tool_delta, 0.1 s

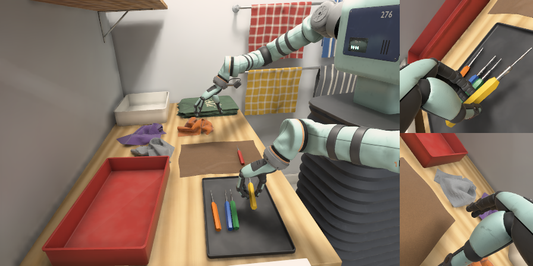R 22 331 888, 0 100 0, -98 0 -19, 81, tips 13 -10 103, 18 89 104, 3 90 105. L 119 419 495, 1 100 0, 100 -1 -7, 11, tips 12 -26 105, 18 -49 105, 3 -50 105. Base. Camera 1258, -2 43 90, 100 5 0

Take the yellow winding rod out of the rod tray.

R500500500 L535496496500500499489t501484495i499510496m500504498 B500500500
